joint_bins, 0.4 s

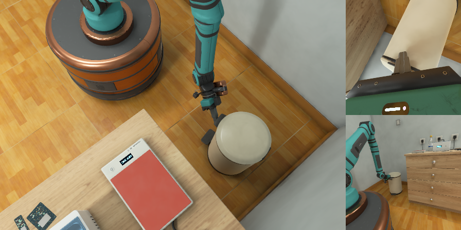R joints -17 48 128 -144 50 134, 766 116 326, 77 -23 -60, -17 82 -54, 0. Camera 973 -307 1491, -29 22 -93, 63 78 -1

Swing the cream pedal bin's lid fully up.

128 113 130 135 117 117 0
